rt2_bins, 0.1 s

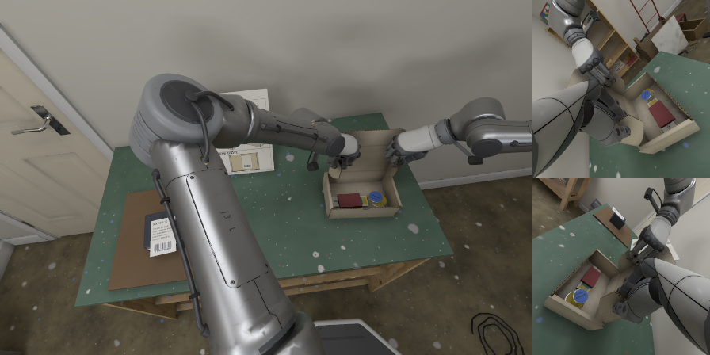R 625 -117 168, 18 3 -98, 8 100 5, 0, tips 16 37 134, 23 52 134, 6 51 134, -12 52 132. L 631 48 169, 17 -4 -98, -2 100 -5, 0, tips 16 -36 134, 24 -52 134, 6 -50 133, -11 -52 132. Base. Camera 184 251 823, 54 3 -84, -4 -100 -6

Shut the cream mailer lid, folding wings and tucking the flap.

0 128 128 128 128 128 128 255 128 128 128 128 128 128 128 128 128 128 128 128 128 128 128 128 128 128 255 128 128 128 128 128 128 128 129 128 128 129 127 128 128 128
